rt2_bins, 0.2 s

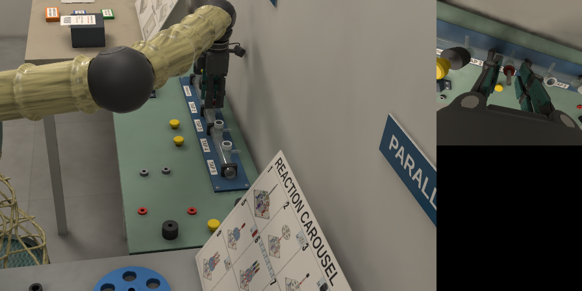R 744 59 96, -1 0 -100, 14 -99 -1, 36. Camera 616 -1268 881, 9 81 -58, 100 -7 7

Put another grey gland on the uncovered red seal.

0 127 128 131 128 128 128 173
